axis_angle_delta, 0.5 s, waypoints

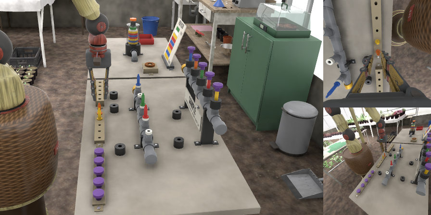R 345 173 103, -1 0 -100, -100 -10 1, 26. Camera 504 -1079 697, 6 89 -46, 100 -5 4

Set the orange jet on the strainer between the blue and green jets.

position: -0.4 0.0 -4.7; rotation: -0.69 0.72 0.08 0.3
